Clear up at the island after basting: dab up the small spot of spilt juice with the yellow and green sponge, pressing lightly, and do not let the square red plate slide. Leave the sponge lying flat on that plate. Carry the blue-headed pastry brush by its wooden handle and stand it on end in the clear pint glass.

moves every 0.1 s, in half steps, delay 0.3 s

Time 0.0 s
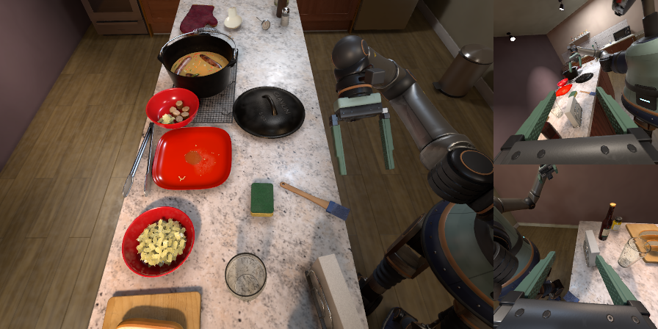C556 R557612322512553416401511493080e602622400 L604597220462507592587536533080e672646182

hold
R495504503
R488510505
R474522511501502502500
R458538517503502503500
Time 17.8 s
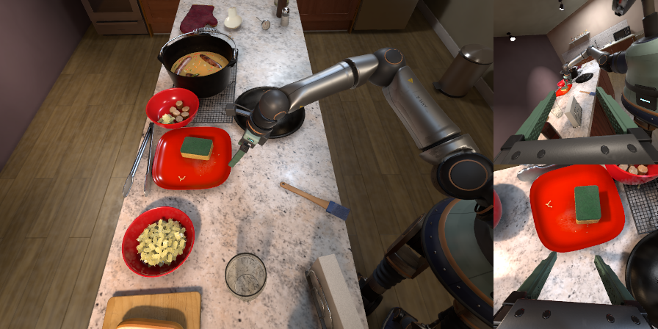C556 R491663371462592508532505595076e582601390 L604597220462507592587536533080e671646182

R576508462490510470500
R575510464490510470500
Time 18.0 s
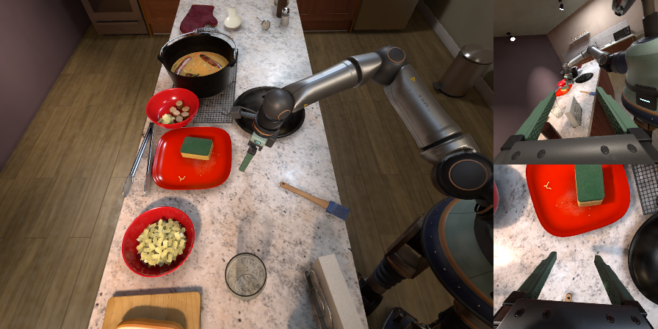C556 R499664367472596505535506593076e583600390 L604597220462507592587536533080e671646182

R573514463490510470500
R571518464490508470500
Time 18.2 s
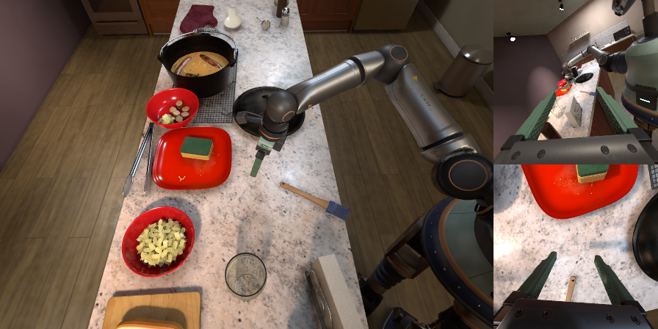C556 R508664362484599502540504592076e583598390 L604597220462507592587536533080e671646182

R559522469491506474500e498506501
R544528477493506481500e499510504
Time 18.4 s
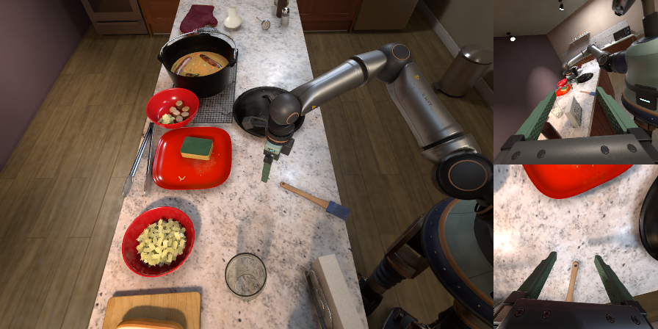C556 R516665358495600499544503590076e584598390 L604597220462507592587536533080e671646182

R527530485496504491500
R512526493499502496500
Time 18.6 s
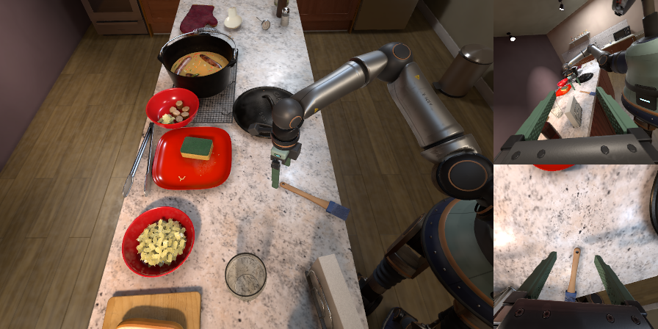C556 R524667354506600495547501588076e584597390 L604597220462507592587536533080e671646182

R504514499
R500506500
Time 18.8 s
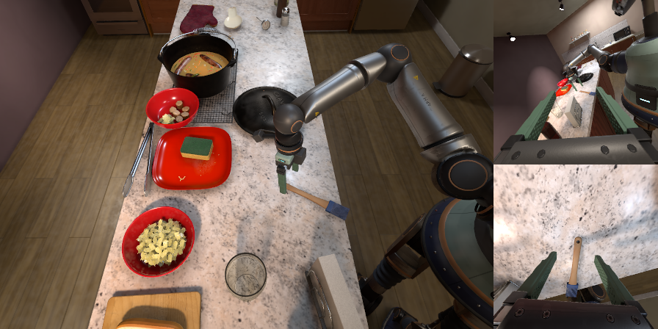C556 R529670351513599492549500587076e584598390 L604597220462507592587536533080e672646182

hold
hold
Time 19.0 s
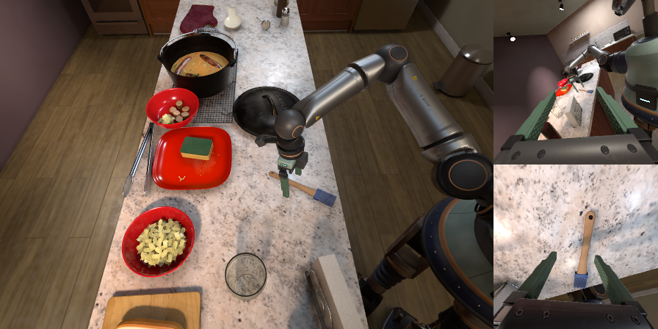C556 R531673350515599492550500587076e583599390 L604597220462507592587536533080e672646182

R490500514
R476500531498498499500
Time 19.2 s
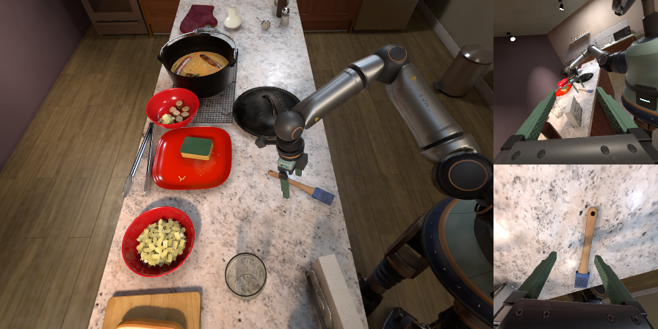C556 R531674350515599492550500587076e583599390 L604597220462507592587536533080e672646182

R463500550
R455500560500498500500
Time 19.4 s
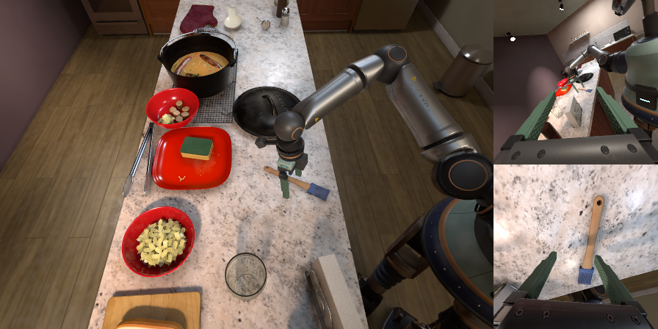C556 R531674350515599492550500587076e583599390 L604597220462507592587536533080e672646182

R462500553
R472500538
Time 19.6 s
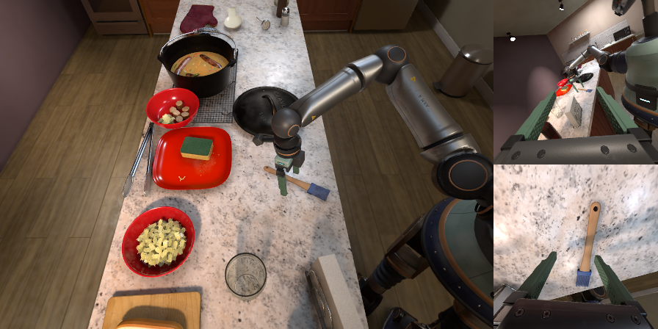C556 R529674354515598491550500587076e583599390 L604597220462507592587536533080e672646182

R486500519
hold
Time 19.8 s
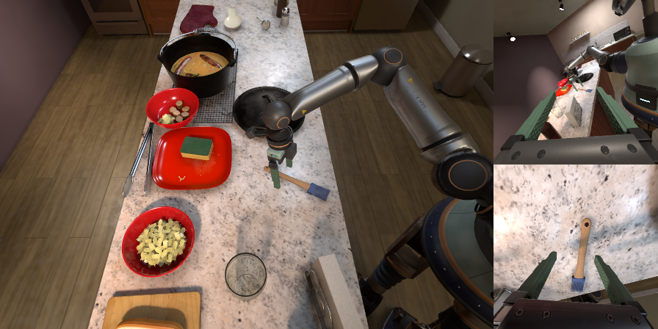C556 R524674360516598491549500587076e581600389 L604597220462507592587536533080e672646182

hold
hold
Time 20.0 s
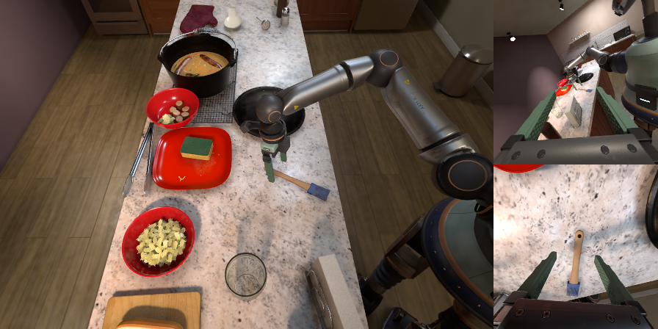C556 R521674365516598491549500587076e579601389 L604597220462507592587536533080e672646182

R500504500500500500470
R500510500
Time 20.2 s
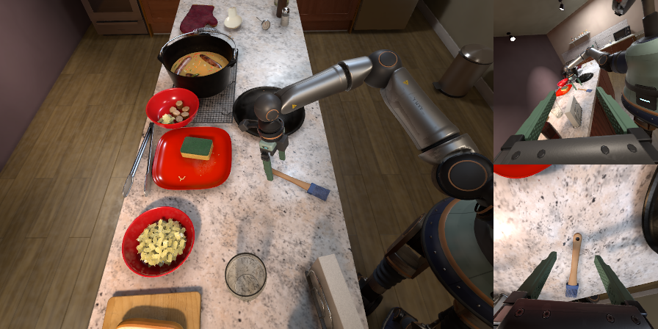C556 R520674365516598492549500587076e579601389 L604597220462507592587536533080e672646182

R501518498
R502522499
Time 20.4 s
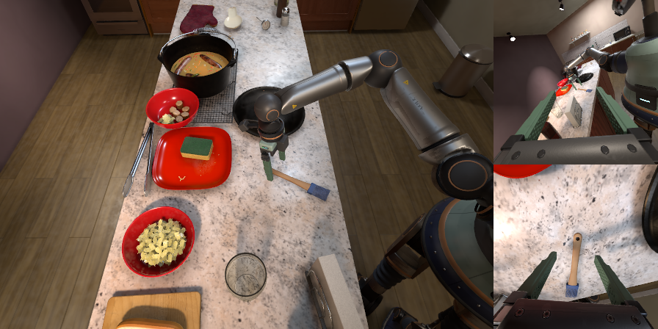C556 R520674365516598492549500587076e579601389 L604597220462507592587536533080e672646182

R502522499
R500518500
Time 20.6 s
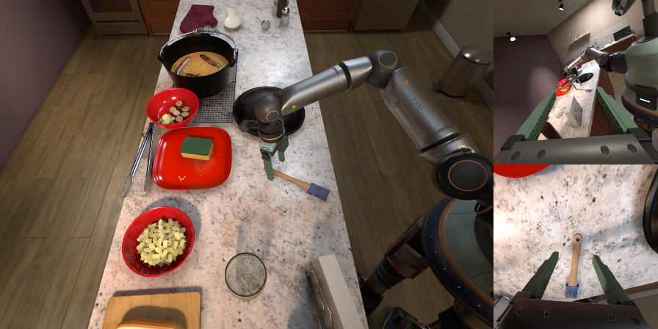C556 R520675365516598492549500587063e579601389 L604597220462507592587536533080e672646182

R500514500
R500508500
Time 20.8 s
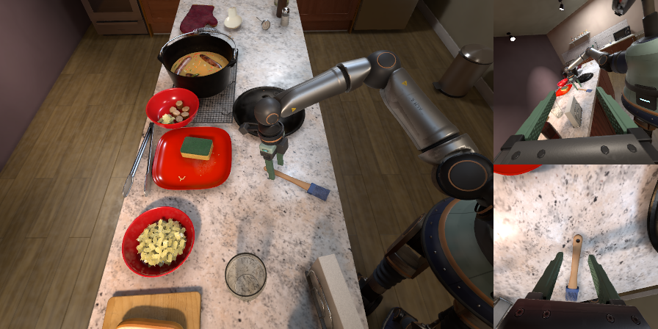C556 R520677365516598492549500587046e579602389 L604597220462507592587536533080e672646182

hold
hold
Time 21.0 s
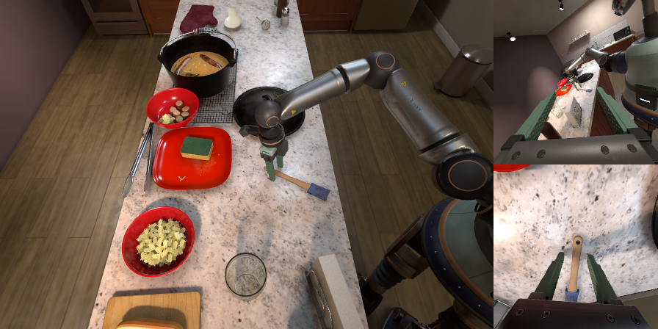C556 R521680365516598492549500587046e578602389 L604597220462507592587536533080e672646182

R500502500500500500460
R500502500500500500460
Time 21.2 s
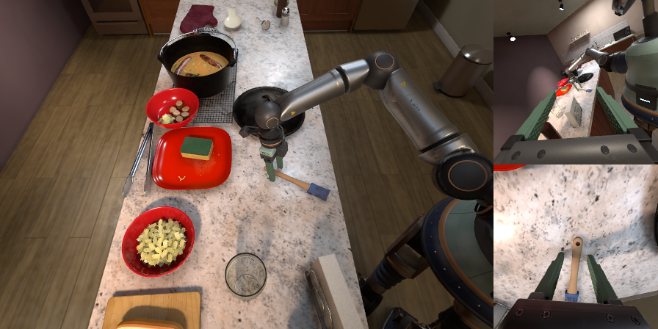C556 R521680365515598492549500587046e578602389 L604597220462507592587536533080e672646182

R499502498498500501460
hold
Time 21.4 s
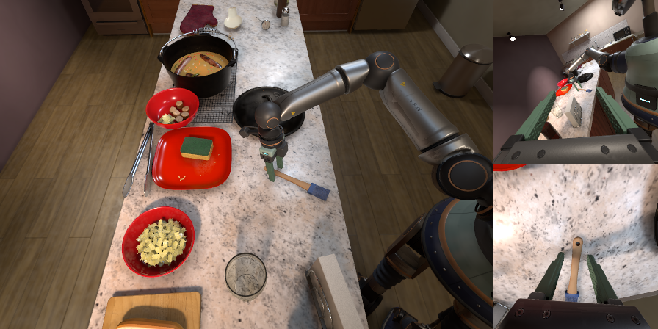C556 R521680365515598492549500587046e578602389 L604597220462507592587536533080e672646182

hold
R497502495500498500500
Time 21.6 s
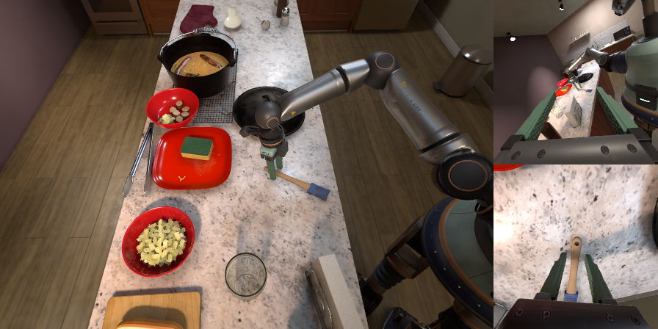C556 R521680366516598492549499587032e578602389 L605597220462507592587536533080e672646182

hold
R499492498e503506503
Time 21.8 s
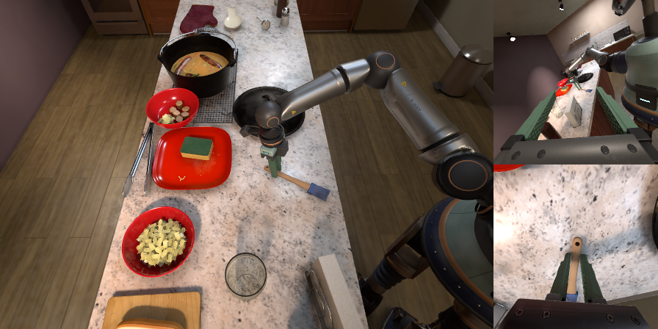C556 R521680366515598492549500587017e579602389 L605597220462507592587536533080e672646182

R501480498
R498458493501500504500
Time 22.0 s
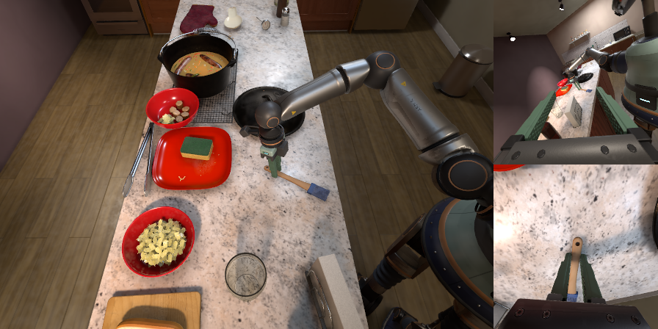C556 R521680366515598492548500588017e578602389 L604597220462507592587536533080e672646182

R496442486502498507500
R491430474502496513500
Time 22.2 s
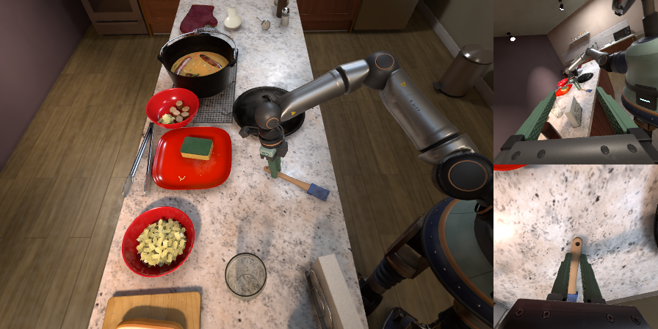C556 R520680365515598492548500588017e578603389 L604597220462507592587536533080e672646182

R486426461503492520500
R481426451505490524500
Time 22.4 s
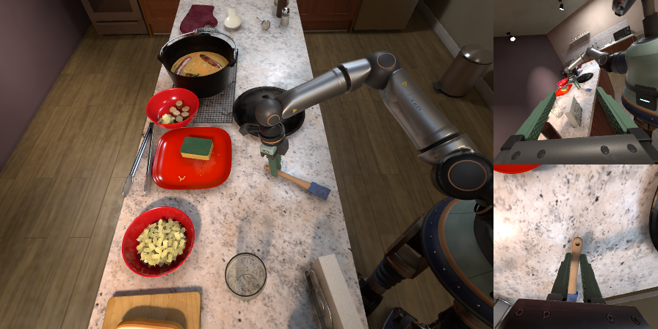C556 R520676364514599492548500588017e580602389 L604597220462507592587536533080e671646182

R477430443506490529500e502492499
R476432441506490531500e498498499
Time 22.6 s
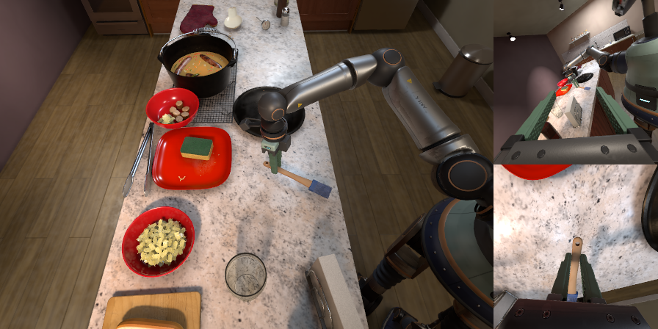C556 R519666361507600494546502589017e582599389 L604597220462507592587536533080e671646182

R476434439504490530500
R476434439504490530500
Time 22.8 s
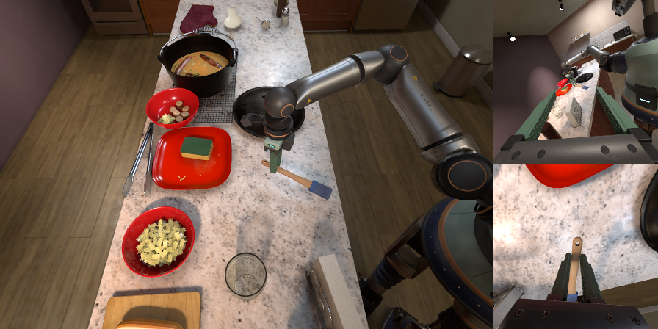C556 R517660356500600495543504590017e582598389 L604597220462507592587536533080e671646182

R476436439506488531500
R477436437506488531500
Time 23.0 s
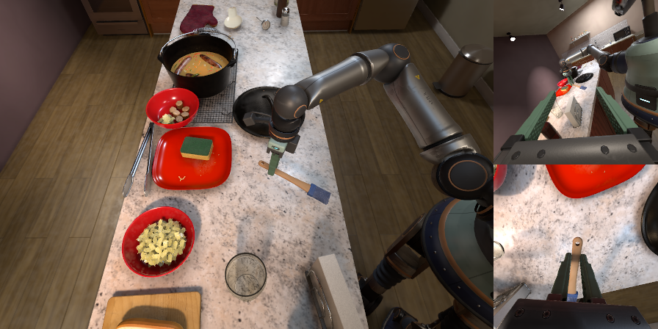C556 R514652350488599498538506592017e582598389 L604597220462507592587536533080e671646182

R477438437506488531500
R476442439506490531500
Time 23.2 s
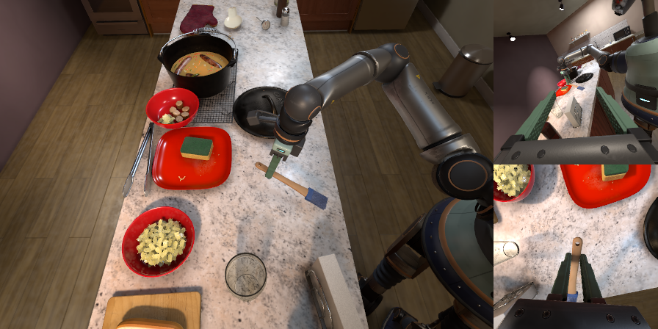C556 R512645343477597499534509594017e581597388 L604597220462507592587536533080e672646182

R477440437506490531500
R477442437506488531500
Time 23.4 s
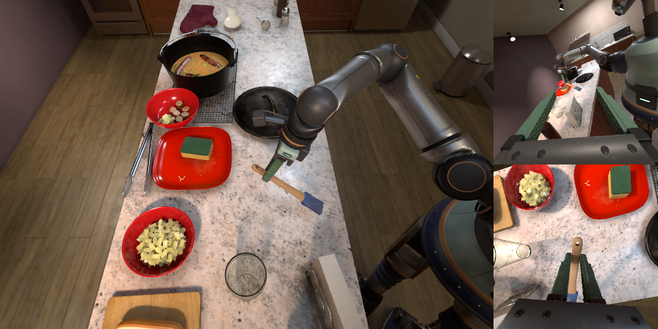C556 R509638336466594500528510595017e579596386 L604597220462507592587536533080e672646182

R477442437506488531500
R479442438506488531500
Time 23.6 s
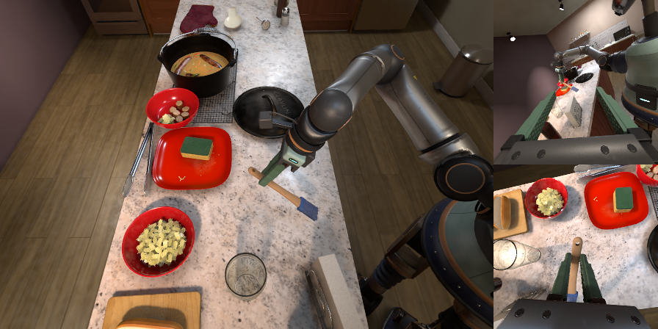C556 R506631329455589501523511597017e575595384 L604597220462507592587536533080e672646182

R479444436506488531500
R477444435504488530500
